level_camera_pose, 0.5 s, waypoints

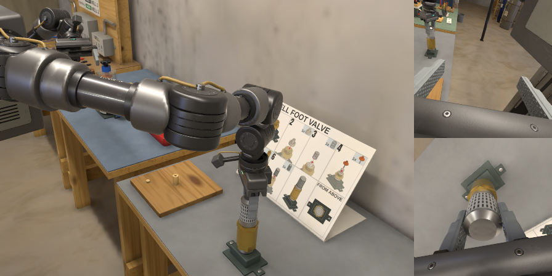R 119 643 810, 0 100 0, -13 0 99, 44. L -401 411 1229, 35 22 -91, -93 -4 -36, 110. Camera 1601, 1 48 88, 100 -2 0
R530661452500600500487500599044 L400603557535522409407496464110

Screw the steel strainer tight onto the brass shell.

R529661453500600500489500599067
